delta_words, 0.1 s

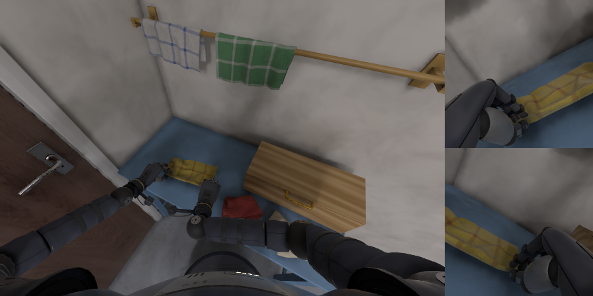R -68 692 323, -2 85 53, 28 -50 82, 0, tips 15 38 124, 21 52 126, 4 54 125, -13 55 122, -29 56 110. L -251 694 387, 34 85 40, -28 50 -82, 0, tips 15 -39 124, 21 -53 126, 4 -54 125, -13 -55 122, -29 -57 110. Base. Head 0 52. Camera 720, 0 79 61, 100 0 0

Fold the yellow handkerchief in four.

R left 2 near 7 cw 1 tipright 1 open 24t500489500i500516499m500512500r500508499l501510500 L left 2 near 7 tipaway 0 open 26t500513500i500483500m500487499r500488500l501489499 B500500500
